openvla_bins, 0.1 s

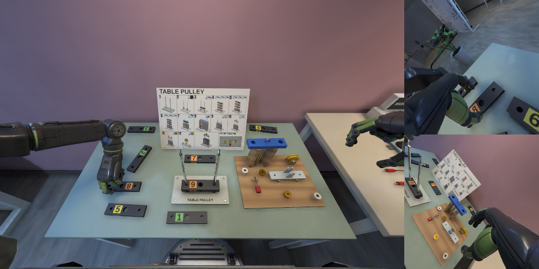R 398 41 364, -1 65 76, -42 -69 59, 53, tips 15 13 124, 23 80 125, 6 81 125, -10 41 66, -22 39 59. L -340 187 603, 4 68 73, 22 -72 66, 56, tips 15 -12 125, 24 -82 126, 7 -82 126, -10 -40 66, -22 -39 59. Base. Head 0 49. Camera 636, 0 -66 -75

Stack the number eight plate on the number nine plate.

128 128 128 128 128 128 140 128 128 128 128 128 128 128 128 128 128 128 128 128 128 128 128 129 129 127 128 129 148 128 128 128 128 128 128 128 128 128 128 128 128 128 128 128 128 128 128 128 128
